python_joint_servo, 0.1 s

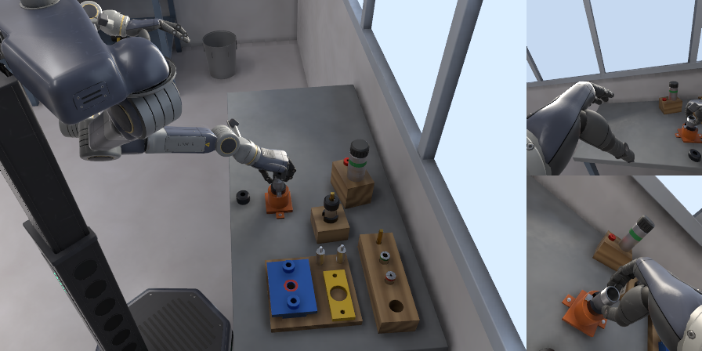R joints 86 -46 -58 94 -55 -25 23, 446 -175 118, 16 -6 -98, 82 -55 17, 30, tips 15 20 124, 24 66 126, 6 64 126, -10 43 56, -22 42 51. L joints 63 10 -20 116 74 -97 -23, 402 232 381, 21 -61 -76, -87 23 -43, 96, tips 15 12 123, 21 -106 124, 4 -106 125, -13 -107 122, -28 -104 102. Torso joints 790. Base. Camera -222 -862 1085, 47 53 -71, 73 -68 -3
right.servo_j([1.509, -0.799, -1.008, 1.636, -0.968, -0.430, 0.404])
right.gripper.move(0.030)
right.move_thumb(0.015, 0.020, 0.124)
right.move_index(0.024, 0.066, 0.126)
right.move_middle(0.006, 0.064, 0.126)
right.move_ring(-0.010, 0.043, 0.056)
right.move_little(-0.022, 0.042, 0.051)
left.servo_j([1.107, 0.175, -0.349, 2.033, 1.289, -1.689, -0.400])
left.gripper.move(0.096)
left.move_thumb(0.015, 0.012, 0.123)
left.move_index(0.021, -0.106, 0.124)
left.move_middle(0.004, -0.106, 0.125)
left.move_ring(-0.013, -0.107, 0.122)
left.move_little(-0.028, -0.104, 0.102)
torso.move(0.790)
base.move(0.000, 0.000, 0.000)

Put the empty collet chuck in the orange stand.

right.servo_j([1.483, -0.809, -1.040, 1.722, -0.925, -0.509, 0.351])
right.gripper.move(0.046)
right.move_thumb(0.015, 0.015, 0.124)
right.move_index(0.024, 0.076, 0.126)
right.move_middle(0.006, 0.076, 0.126)
right.move_ring(-0.010, 0.041, 0.060)
right.move_little(-0.022, 0.040, 0.054)
left.servo_j([1.106, 0.176, -0.349, 2.032, 1.288, -1.688, -0.400])
